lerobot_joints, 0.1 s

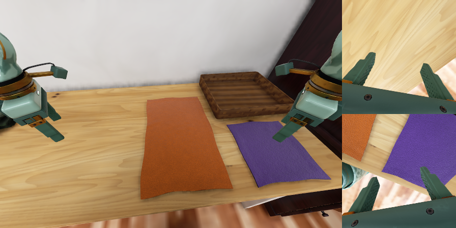R joints 126 79 -91 131 151 -127 60, 382 -335 972, 1 1 -100, 62 -78 0, 73. L joints 133 63 -107 117 141 -112 30, 459 296 963, 1 1 -100, -86 -51 -1, 80. Torso joints 205. Base. Head -6 46. Camera 208 -10 1238, 69 -7 -72, -10 -100 0
{"right_j1.pos": 126.3, "right_j2.pos": 79.4, "right_j3.pos": -91.5, "right_j4.pos": 131.0, "right_j5.pos": 151.4, "right_j6.pos": -127.1, "right_j7.pos": 59.9, "right_grip.pos": 66, "left_j1.pos": 133.4, "left_j2.pos": 63.0, "left_j3.pos": -107.3, "left_j4.pos": 117.3, "left_j5.pos": 141.3, "left_j6.pos": -112.3, "left_j7.pos": 29.9, "left_grip.pos": 73, "t1.pos": 204.6, "forward.pos": 0.0, "left.pos": 0.0, "turn_left.pos": 0.0, "pan.pos": -5.7, "tilt.pos": 45.8}

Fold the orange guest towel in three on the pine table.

{"right_j1.pos": 126.2, "right_j2.pos": 79.3, "right_j3.pos": -91.5, "right_j4.pos": 131.0, "right_j5.pos": 151.3, "right_j6.pos": -127.1, "right_j7.pos": 59.9, "right_grip.pos": 66, "left_j1.pos": 133.3, "left_j2.pos": 63.0, "left_j3.pos": -107.3, "left_j4.pos": 117.3, "left_j5.pos": 141.3, "left_j6.pos": -112.2, "left_j7.pos": 29.8, "left_grip.pos": 73, "t1.pos": 204.6, "forward.pos": 0.2, "left.pos": -28.7, "turn_left.pos": 0.0, "pan.pos": -5.7, "tilt.pos": 45.7}
